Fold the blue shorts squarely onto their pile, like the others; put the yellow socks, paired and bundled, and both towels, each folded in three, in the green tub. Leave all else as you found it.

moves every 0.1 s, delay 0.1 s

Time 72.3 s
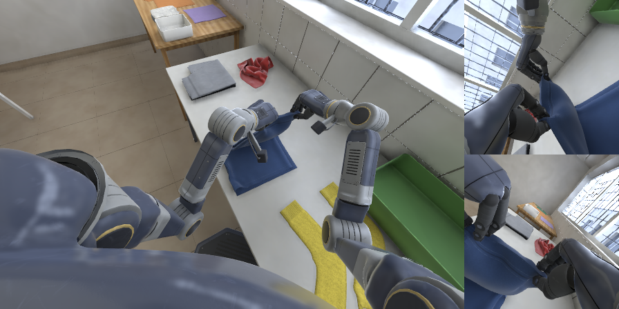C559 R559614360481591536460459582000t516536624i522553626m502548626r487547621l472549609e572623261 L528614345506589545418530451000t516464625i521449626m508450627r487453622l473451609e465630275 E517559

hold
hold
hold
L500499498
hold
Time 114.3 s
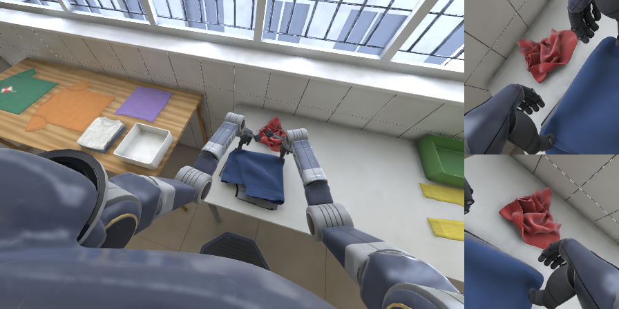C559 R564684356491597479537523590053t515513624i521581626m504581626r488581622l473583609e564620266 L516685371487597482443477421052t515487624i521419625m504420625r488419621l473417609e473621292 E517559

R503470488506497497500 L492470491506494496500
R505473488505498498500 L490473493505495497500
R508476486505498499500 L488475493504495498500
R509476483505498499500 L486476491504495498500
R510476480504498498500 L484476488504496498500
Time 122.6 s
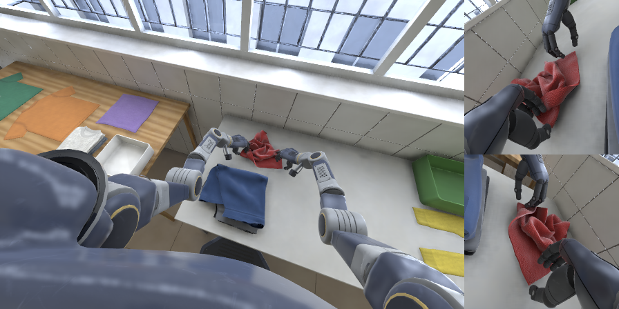C559 R568703354496600506443492582041t515519624i521575625m504575625r488576622l473578609e572620263 L515702371513599505409514462027t515472624i521431625m504429625r488429621l473426609e466622294 E517559

R499509499 L502511500
R499507498 L502508500
R499504498 L502504499
L500504498500500501500
R500503498499500500500 L500504498t499500500
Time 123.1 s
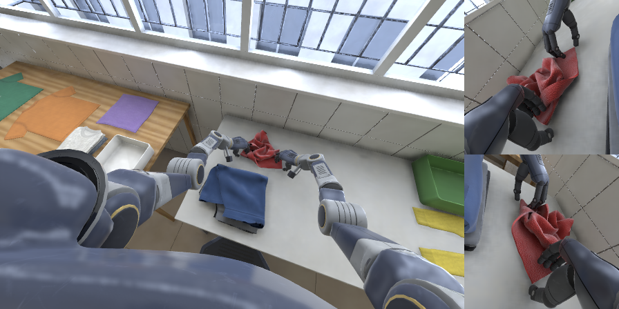C559 R568707355496600507443492582042t515518624i521575625m504575625r488576622l473578609e572618269 L516706373514599506409516462033t516477624i521429625m504429625r488429621l473426609e468617301 E517559

Rt500500501
hold
Lt498500500i500499501
Rt499505500i500495500m500496500r500495500l500496500 L501504497500500499500t499495500i500504500m500505500r500504500l500505500
R499504497501500501500 L502504497501500498500i500505500
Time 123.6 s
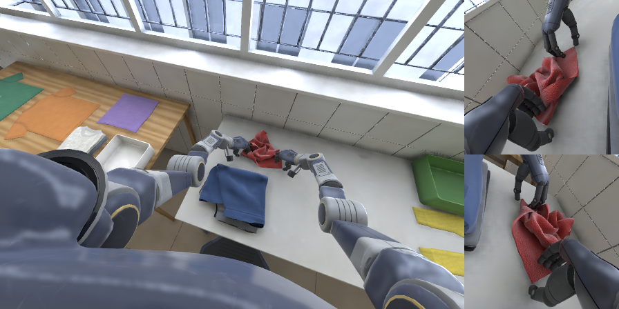C559 R569707355496600506443493582041t516519625i521575625m504575625r488576622l473578609e572617270 L517706373513599506409515461033t516478624i521429625m504429625r488429621l473426609e469616303 E517559

Rt499506500i500495500m500496500r500494500l500496500 L502504498501500497500t499495500i500506500m500505500r500504500l500505500
R500504497501500501500i500495500m500496500r500494500l500496500 L502504498501501497500t499496500i500505500m500505500r500504500l500505500
R500504498502500501500i500495500m500496500r500494500l500495500 L502503497502501496500t500496500i500505500m500505500r500504500l500505500
Rt499507499i500495500m500496500r500494500l500495500 L502503496502500496500i500506500m500505500r500504500l500505500
R499504497502499502500t499508499i500495500m500496500r500494500l500495500 L501503496501500496500t500496500i500506500m500505500r500504500l500505500
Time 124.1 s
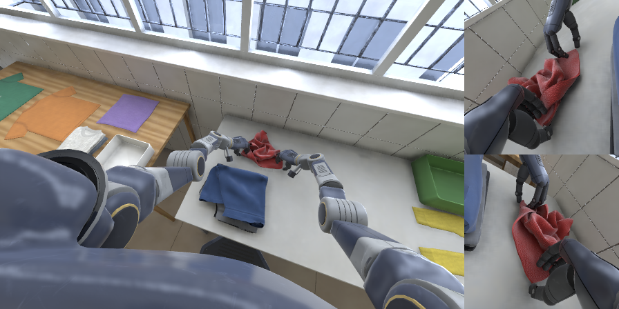C559 R569707356495600507444491582033t516520625i521567625m504568625r488566622l473571609e572617270 L518706374518598508409520462020t515473624i521437626m504437625r488435621l472434609e469614306 E517559

R499504496503499502500i500495500m500496500r500494500l500495500 Lt500496500i500506500m500505500r500504500l500505500
Ri500494500m500496500r500494500l500495500 Li500506500m500506500r500504500l500505500
R499504496501500501500t499505500i500494500m500496500r500494500l500495500 L500502497500500500500t500496500i500507499m500506499r500504500l500505500
Rt499505500i500494500m500496500r500494500l500495500 Lt500496500i500508499m500506499r500504500l500505500
R499504497t499506500i500494500m500495500r500494500l500494500 Lt500495500i500507499m500506500r500504500l500505500
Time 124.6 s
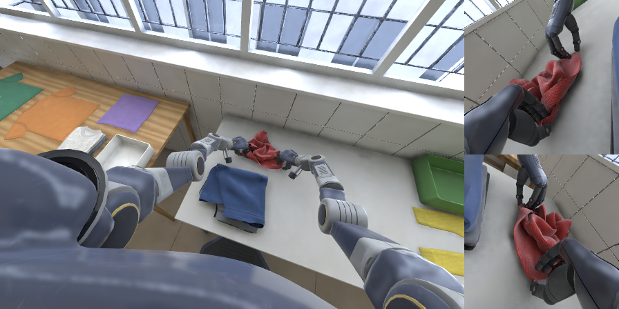C559 R569707355494599509443489581021t516525624i521559626m504562625r488557622l472563609e572617269 L518706374521597509410523462008t515468624i521444626m504444626r488442621l472442609e468614305 E517559

Rt499507499i500493499m500495500r500494499l500494500 Lt500494500i500507499r500504500l501505500
Rt499508499i500493499m500495500r500494499l500494500 Lt500493499i500506498m500506499r500504500l501505500
Rt499507500i500494499m500495500l500494500 L499503497t500496499i500504499m500503499r500506500l500504500
Ri500495499m500495500l500494500 Lt501483494i498511496m501506497r500507500
Rt500505500m500495500l500495500 Lt503471488i498517493m501509495r500505500l500501500
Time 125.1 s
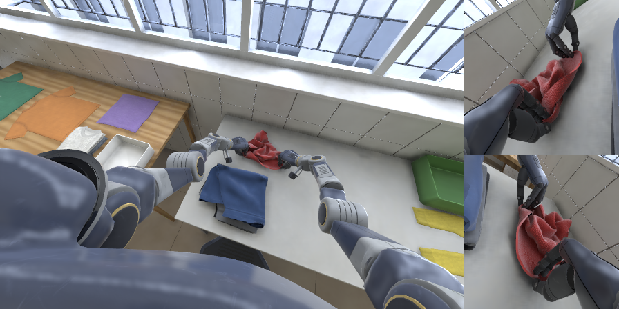C559 R569707355493599510443488581006t515532624i521551626m504555625r488548621l472554610e572617269 L519706374522597509410524462003t515466625i522448626m504448626r487448621l472450609e468614305 E517559

Rt500507500m500495500 Lt504465483i497520490m501511494
Rt500508500m500495500
Rt500509499m500495499 Lt505466484
Rt500513496i499494497m500497498
Rt502525491i498487495m501494497 Li497519491
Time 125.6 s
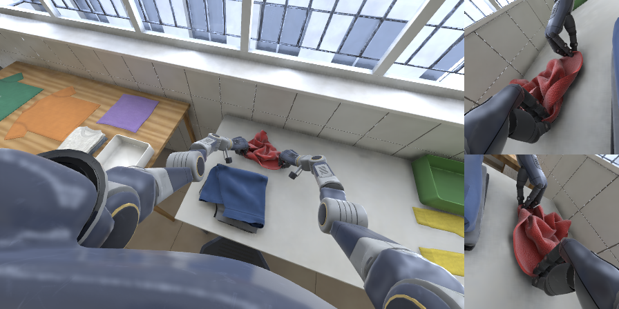C559 R569706355493599510443488581001t515534626i522550626m504549626r488547621l472549610e572617269 L518706374522597510410524462000t516463624i522450626m504450625r487453621l472451609e468614305 E517559

Rt504535484i497480491m501492496
Rt504536483i497479490m501492496
Li498521490
hold
hold
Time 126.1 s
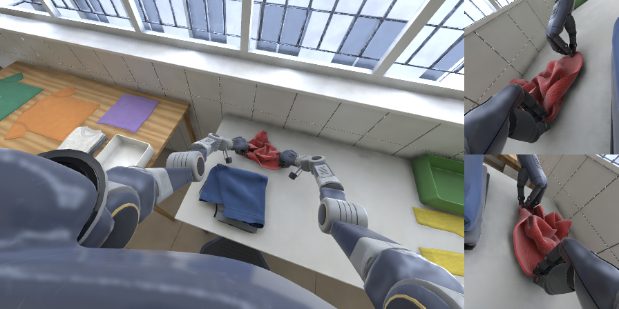C559 R569707355493599510443488581000t515539625i522550626m505542622r488547621l472549610e572617269 L518706374522597509410524462000t515463624i521449626m504450625r487453621l472451609e468614305 E517559

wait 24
Rm500496498
hold
hold
hold
hold
hold
R499497496502502501500 L498496497
R499489496504504502500 L497489496500501500500
R500479496506506504500 L498479495500502500500
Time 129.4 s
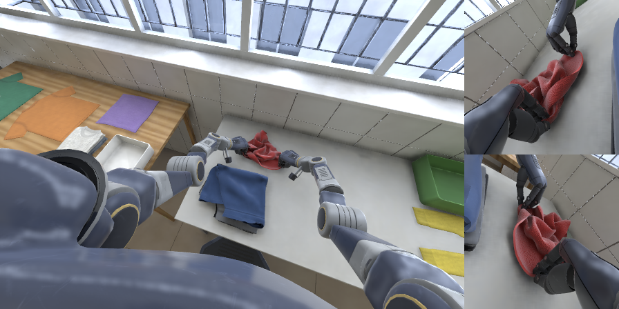C559 R568706354492599512445486582000t514540625i522550625m505542622r488547621l472549610e571619266 L518705373521597509410523463000t515463624i521449626m504450625r487453621l472451609e468616302 E517559

R501470495507508505500 L498471495500503499500
R501468494505509504500 L497468494500503500500
R501469496503509502500 L497469496500502500500
R501470498501509500500 L498470498499503500500
R503470498499509500500 L497470499499503501500
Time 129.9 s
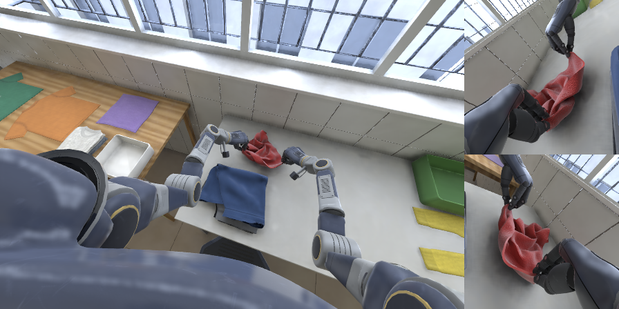C559 R569690353490597522459475588000t515540625i522550626m505542622r488547621l472549610e567628250 L517690371522597508409524467000t515462624i521449626m504450625r487453621l472451609e465624290 E517559

R504470498499509500500 L497470498500502501500
R504470497499509500500 L498470497500503501500
R504469497499509500500 L497469497499503501500
R504469497499509500500 L497469498499502500500
R505470497499509500500 L497470498500503500500
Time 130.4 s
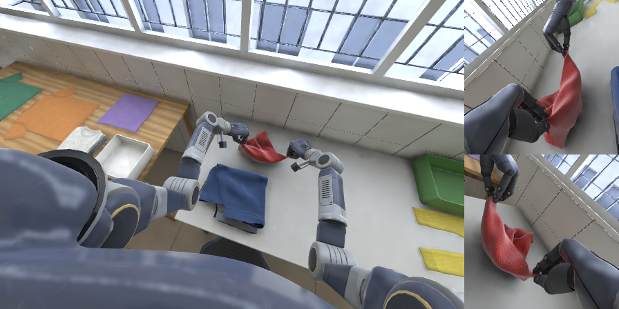C559 R571674352494597522475477594000t515540625i522550626m505542622r488547621l472549610e564630243 L515673370520598506407521471000t515462624i521449626m504451625r487453621l472451609e464625288 E517559

R505472497499508500500 L498471498500503501500
R504477497499507500500 L498477499499502501500
R503484498500505500500 L498484499
R502492499500502500500 L499491499500501500500
hold
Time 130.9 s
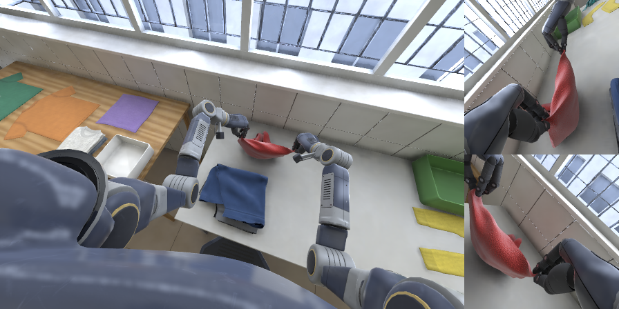C559 R574662351496598522487478597000t515540625i522550626m505542622r488547621l472549610e563631241 L514661370520598505405520475000t515462624i521449626m504451625r487453621l472451609e464625289 E517559

R500499499
hold
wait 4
R501492499 L500492499500499500500
R502483498 L500483498500498499500
R504473497501500500500 L501474498501497499500
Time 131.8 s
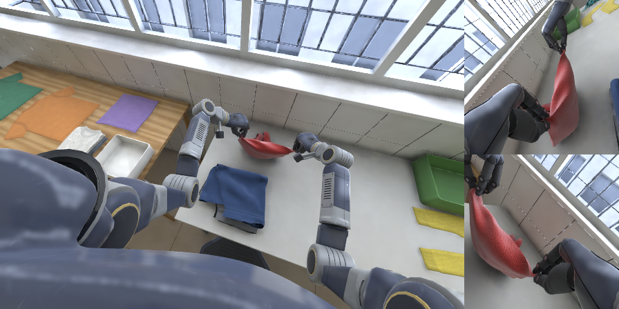C559 R574660351496598521487479597000t515540625i522550626m505542622r488547621l472549610e563631241 L514660370520598505405520475000t515462624i521449626m504451625r487453621l472451609e464625290 E517559

R505467496 L501468497501496499500
R506464496501500500500 L502464497500495499500
R507464496501500500500 L502464497500495499500
R507464497 L503465497500495499500
R507465496501500500500 L503465496500496498500
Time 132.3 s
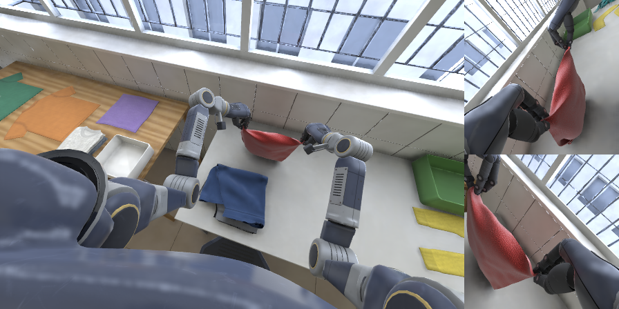C559 R577643350497597523487477596000t515540625i522550626m505542622r488547621l472549610e565630245 L515643369521597508408523467000t515462624i521449626m504451625r487453621l472451609e464625290 E517559

R507465495502500500500 L502465496501496498500
R507465495502500500500 L502465496501495498500
R507464494502500500500 L503465495501494498500
R508464493503500500500 L503465494502494497500
R508465492504500501500 L503465493502495497500
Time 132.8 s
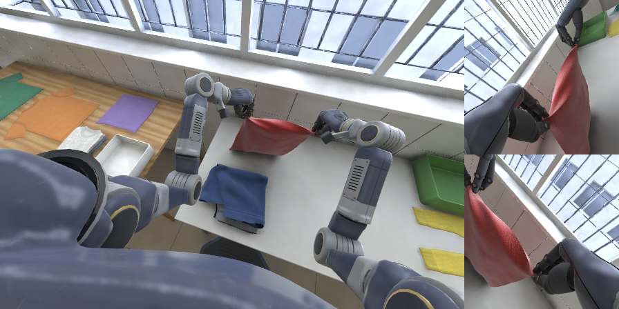C559 R581624348497596526487474596000t515540625i522550626m505542622r488547621l472549610e569627251 L517624368524596511413526459000t515462624i521449626m504451625r487453621l472451609e466623292 E517559

R508466491503500501500 L503465493501495497500
R508466491503500500500 L503465492501494497500
R508467491503500500500 L503467492502494497500
R507473491503500501500 L503473493502496497500
R505482493 L502482495501497498500
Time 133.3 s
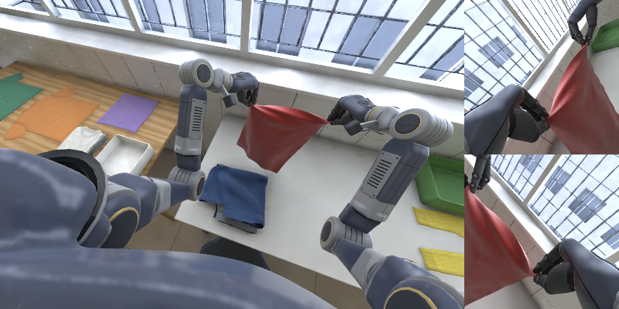C559 R585605344496595532487467594000t515540625i522550626m505542622r488547621l472549610e574623257 L519605364528595517419533451000t515462624i521449626m504451625r487453621l472451609e468621295 E517559

R502490496501500500500 L500491497
hold
hold
hold
hold
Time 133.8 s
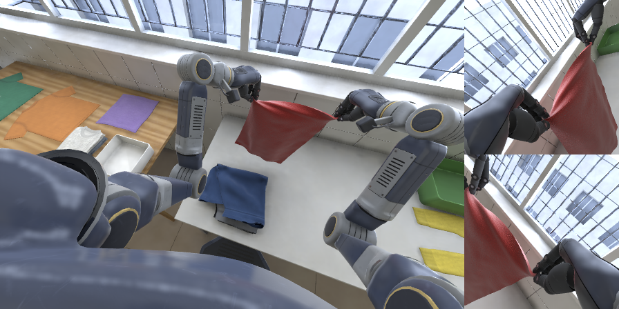C559 R587600342495594534487466593000t515540625i522550626m505542622r488547621l472549610e576622259 L520600363529594519421535449000t515462624i521449626m504451625r487453621l472451609e469620296 E517559

hold
hold
hold
hold
hold
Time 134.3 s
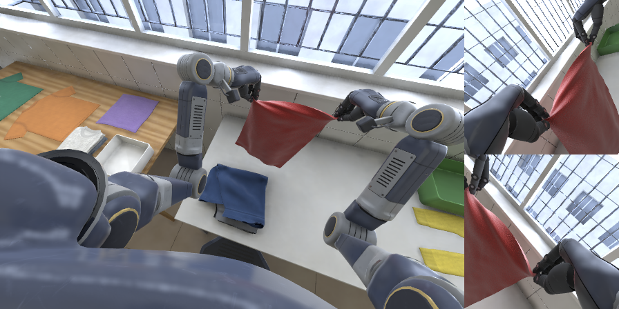C559 R587600342495594534487466593000t515540625i522550626m505542622r488547621l472549610e576622259 L520600363529594519421535449000t515462624i521449626m504451625r487453621l472451609e469620296 E517559

hold
hold
hold
hold
hold
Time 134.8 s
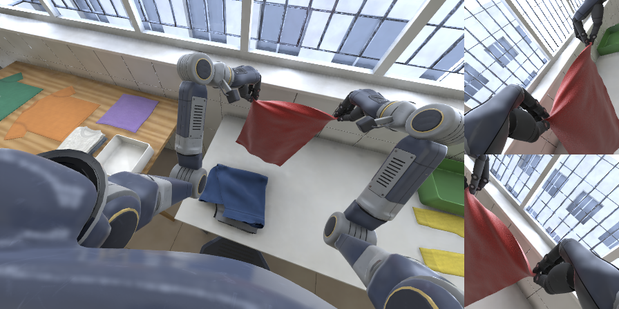C559 R587600342495594534487466593000t515540625i522550626m505542622r488547621l472549610e576622259 L520600363529594519421535449000t515462624i521449626m504451625r487453621l472451609e469620296 E517559

hold
hold
hold
hold
hold
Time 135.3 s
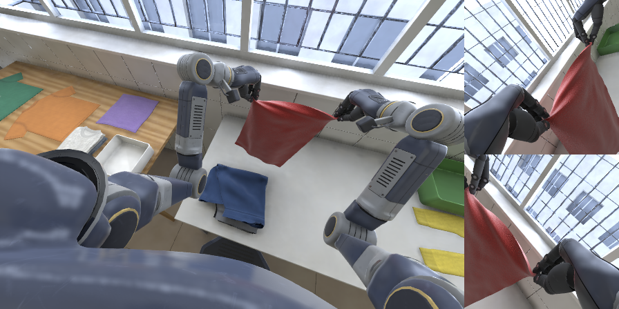C559 R587600342495594534487466593000t515540625i522550626m505542622r488547621l472549610e576622259 L520600363529594519421535449000t515462624i521449626m504451625r487453621l472451609e469620296 E517559

hold
hold
hold
hold
hold
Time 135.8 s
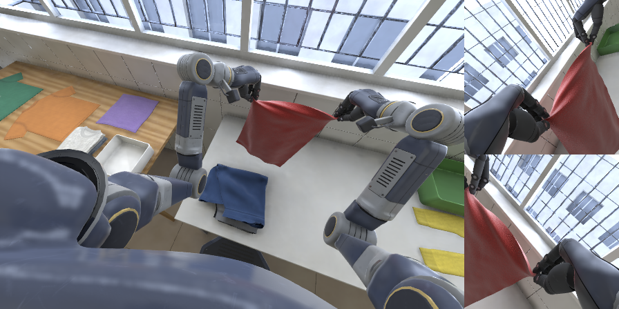C559 R587600342495594534487466593000t515540625i522550626m505542622r488547621l472549610e576622259 L520600363529594519421535449000t515462624i521449626m504451625r487453621l472451609e469620296 E517559

hold
hold
hold
hold
hold
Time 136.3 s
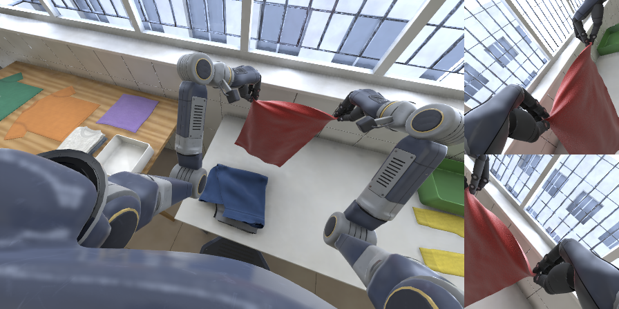C559 R587600342495594534487466593000t515540625i522550626m505542622r488547621l472549610e576622259 L520600363529594519421535449000t515462624i521449626m504451625r487453621l472451609e469620296 E517559

hold
hold
hold
hold
hold
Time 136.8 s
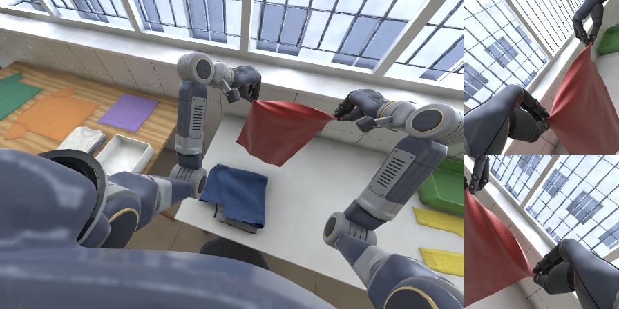C559 R587600342495594534487466593000t515540625i522550626m505542622r488547621l472549610e576622259 L520600363529594519421535449000t515462624i521449626m504451625r487453621l472451609e469620296 E517559

hold
hold
hold
hold
hold
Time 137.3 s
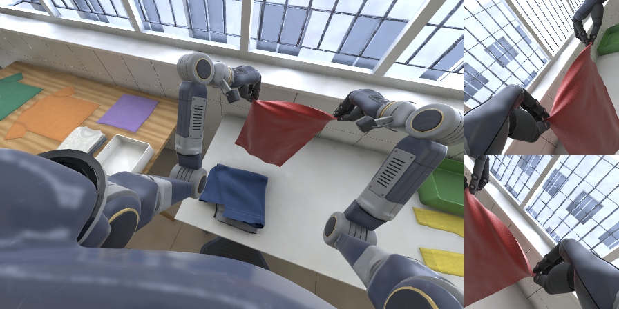C559 R587600342495594534487466593000t515540625i522550626m505542622r488547621l472549610e576622259 L520600363529594519421535449000t515462624i521449626m504451625r487453621l472451609e469620296 E517559

hold
hold
hold
hold
hold
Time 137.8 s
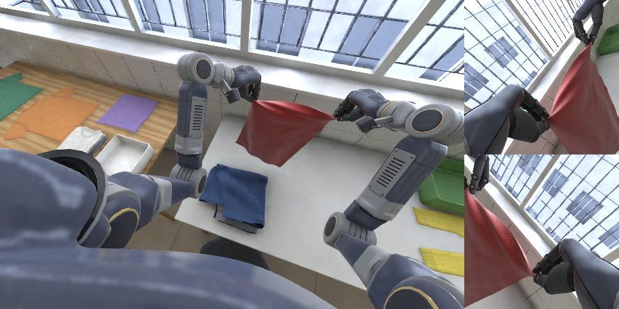C559 R587600342495594534487466593000t515540625i522550626m505542622r488547621l472549610e576622259 L520600363529594519421535449000t515462624i521449626m504451625r487453621l472451609e469620296 E517559

hold
hold
hold
hold
hold
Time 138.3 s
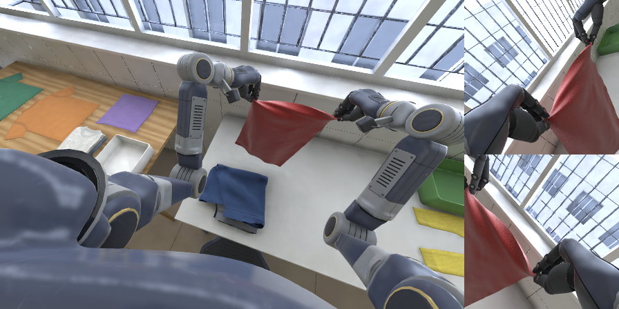C559 R587600342495594534487466593000t515540625i522550626m505542622r488547621l472549610e576622259 L520600363529594519421535449000t515462624i521449626m504451625r487453621l472451609e469620296 E517559

hold
hold
hold
hold
hold
B500496500
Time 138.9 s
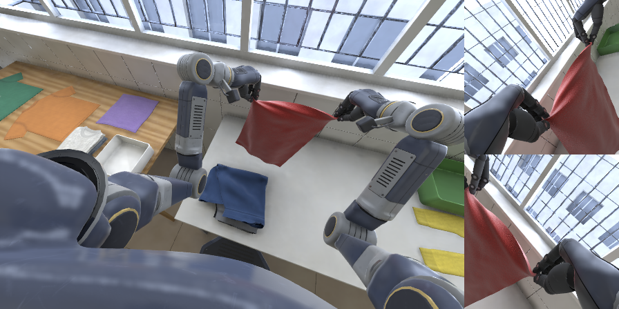C559 R587600342495594534487466593000t515540625i522550626m505542622r488547621l472549610e576622259 L520600363529594519421535449000t515462624i521449626m504451625r487453621l472451609e469620296 E517559

B500489500
R502500499 B500481500
R505501498 B499473500
B499466500
B499460500
